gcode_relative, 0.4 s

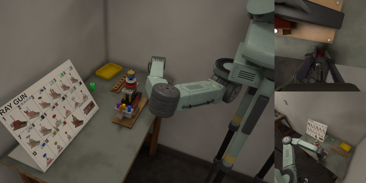R 545 -13 796, 0 0 -100, 24 -97 0, 21. Base. Camera 244 870 1571, 33 -72 -61, -89 -45 6

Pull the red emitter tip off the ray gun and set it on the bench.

G91 G1 X0.3 Y0.1 Z-3.6 A0.0 B0.0 C0.0 S8.5
